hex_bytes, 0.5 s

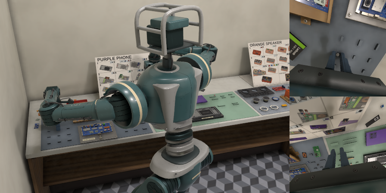R 57 793 1651, -1 100 0, 96 1 27, 15. L -453 934 1365, 0 100 1, 27 0 -96, 16. Base. Camera 953, 0 48 88, 100 -1 0

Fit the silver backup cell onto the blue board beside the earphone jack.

800800800800800800DD7800800800800800800FFF800800800
